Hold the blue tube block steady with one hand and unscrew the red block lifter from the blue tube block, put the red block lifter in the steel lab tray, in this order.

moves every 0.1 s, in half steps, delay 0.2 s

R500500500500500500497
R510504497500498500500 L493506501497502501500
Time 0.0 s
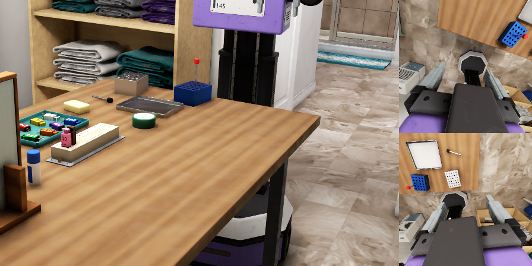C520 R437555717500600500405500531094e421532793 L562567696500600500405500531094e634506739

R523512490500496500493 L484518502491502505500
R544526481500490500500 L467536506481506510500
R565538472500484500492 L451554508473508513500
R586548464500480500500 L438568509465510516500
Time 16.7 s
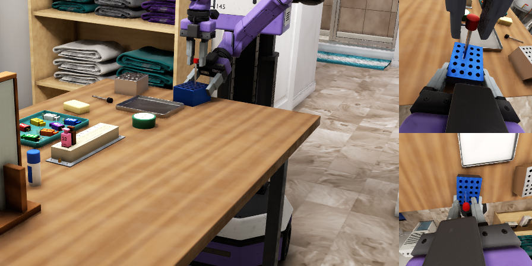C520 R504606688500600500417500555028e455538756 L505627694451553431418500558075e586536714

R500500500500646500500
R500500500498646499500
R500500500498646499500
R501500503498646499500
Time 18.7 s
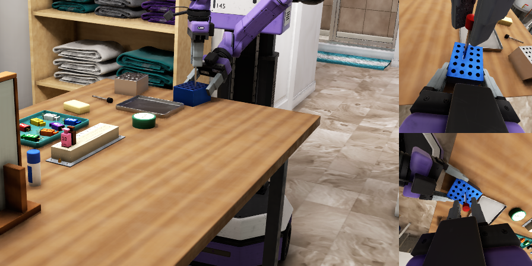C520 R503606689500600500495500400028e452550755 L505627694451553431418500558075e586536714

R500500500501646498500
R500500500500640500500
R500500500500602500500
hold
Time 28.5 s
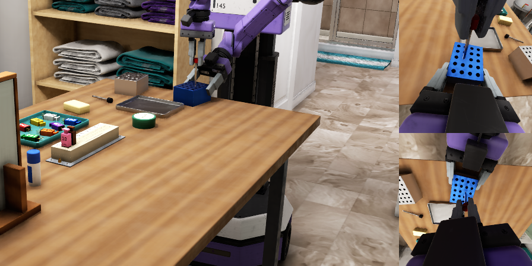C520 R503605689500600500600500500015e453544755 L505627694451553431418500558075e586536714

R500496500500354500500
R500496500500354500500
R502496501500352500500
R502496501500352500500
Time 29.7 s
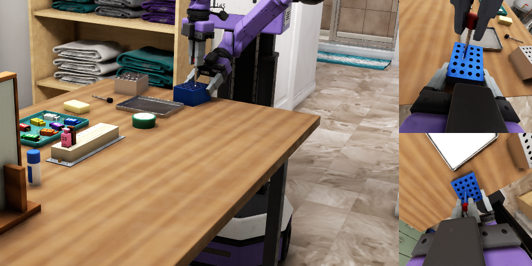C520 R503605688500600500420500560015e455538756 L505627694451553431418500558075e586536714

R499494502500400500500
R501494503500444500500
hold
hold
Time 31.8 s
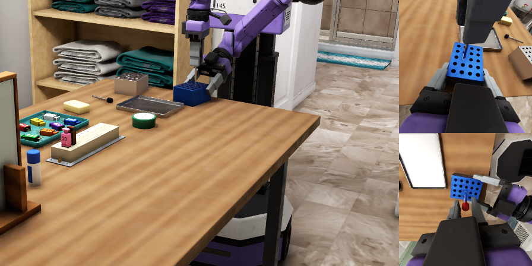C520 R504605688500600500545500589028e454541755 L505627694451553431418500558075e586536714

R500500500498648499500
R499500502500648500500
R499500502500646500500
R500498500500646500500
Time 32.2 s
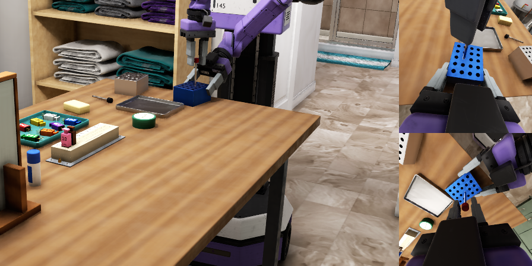C520 R504605688500600500597500526028e453543755 L505627694451553431418500558075e586536714

R500500500500646500500e496522500
R500500500500646500500
R499500502500646500500
R500500500500646500500
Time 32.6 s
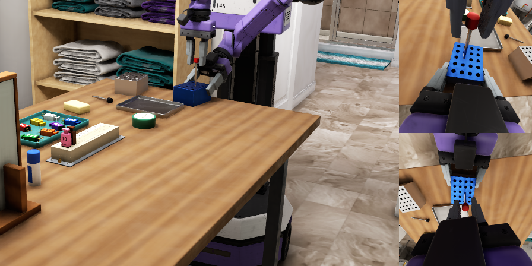C520 R504605689500600500584500446028e453546755 L505627694451553431418500558075e586536714

R500500500498646499500
R500500500498648499500
R500500500500648500500
R500500500501648498500
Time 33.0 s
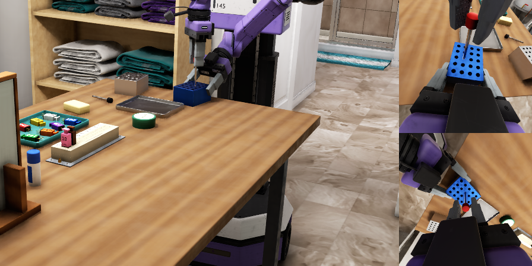C520 R504605688500600500517500401028e453549755 L505627694451553431418500558075e586536714

R500500500501646498500
R499500502500646500500
R499498502500638500500
R499500502500600500500
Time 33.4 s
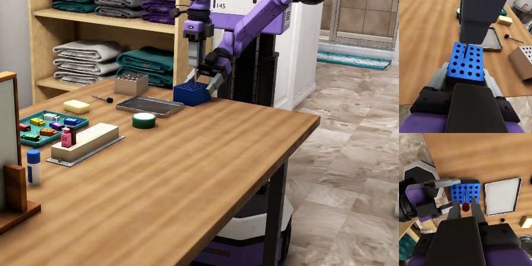C520 R503605688500600500438500421028e452552755 L505627694451553431418500558075e586536714

R500500500500556500500
R500500500
R502500501500504500472
hold
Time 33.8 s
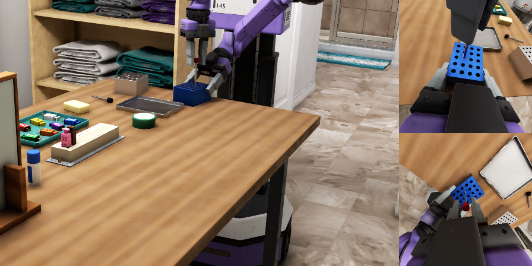C520 R503605688500600500410500456028e453554755 L505627694451553431418500558075e586536714

hold
hold
R502500501500492500500
R500500500500454500500
R500500500500408500500
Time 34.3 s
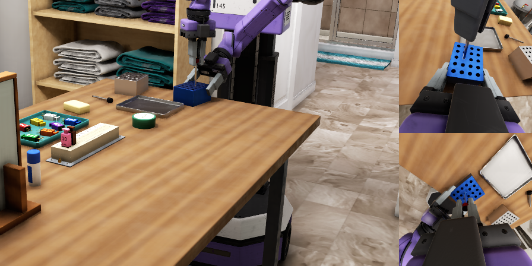C520 R503605688500600500410500456015e453554755 L505627694451553431418500558075e586536714

R500498500500374500500
R500498500500358500500
R500498500500354500500
R499498502499354502500
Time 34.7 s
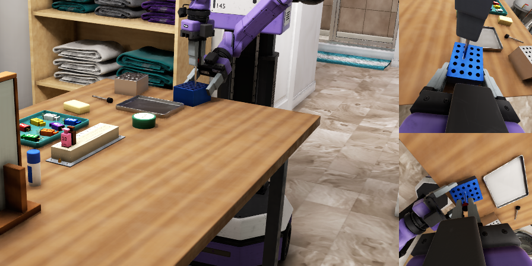C520 R503605688500600500442500418015e452551755 L505627694451553431418500558075e586536714

R500498500499354502500
R500498500499354502500
R500498500499354502500
R500498500500352500500
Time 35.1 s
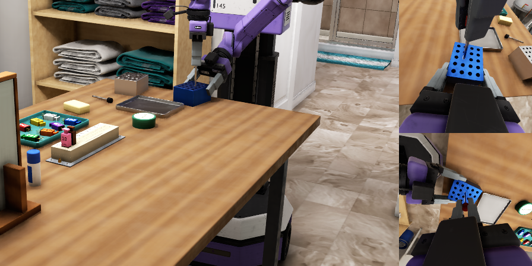C520 R503605688500600500521500402015e453548755 L505627694451553431418500558075e586536714

R500498500500352500500
R500498500500352500500
R500498500500354500500
R500496500500354500500
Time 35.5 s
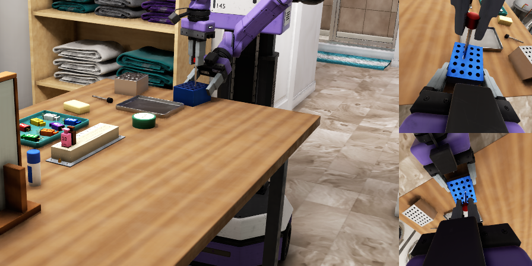C520 R503605688500600500587500451015e453545755 L505627694451553431418500558075e586536714

R500496500500354500500
R500496500500354500500
R500496500500354500500
R500496500500354500500
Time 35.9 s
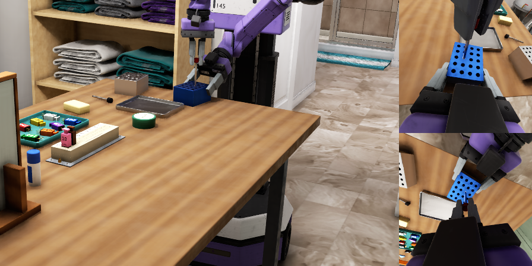C520 R503605688500600501595500531015e454542755 L505627694451553431418500558075e586536714

R500496500500352500500
R500496500500352500500
R502496501500352500500
R502496501500354500500
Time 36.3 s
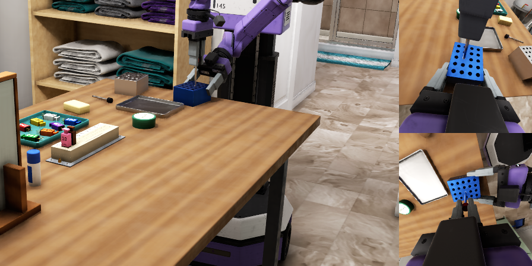C520 R503605688500600501541499591015e455540756 L505627694451553431418500558075e586536714

R502496501500354500500
R502494501500354500500
R500494500500352500500
R500494500500352500500
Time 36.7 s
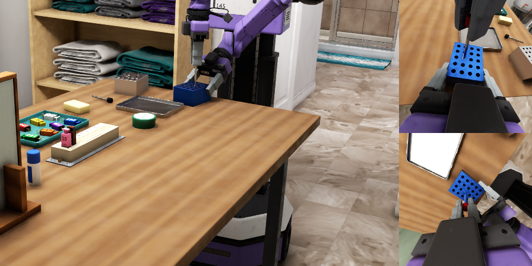C520 R503605688500600500460500592015e455538756 L505627694451553431418500558075e586536714

R499494502500354500500
R499494502500362500500
R501494503500400500500
R502494501500444500500
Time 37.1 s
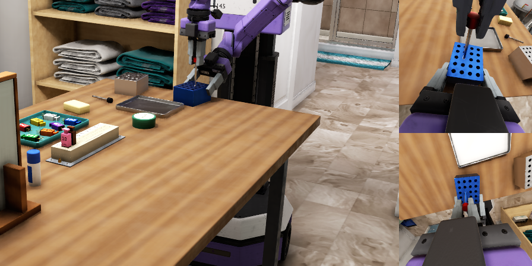C520 R503605688500600500405500532015e455537756 L505627694451553431418500558075e586536714

hold
hold
hold
hold
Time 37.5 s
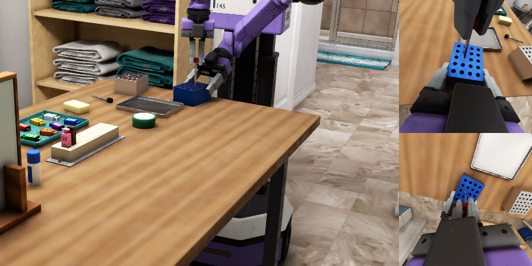C520 R503605688500600500400500498015e456536756 L505627694451553431418500558075e586536714

R499498502500500500513
R499500502500508500500
R499502502500546500500e496510499
R499504502500592500500
R500502500500628500500
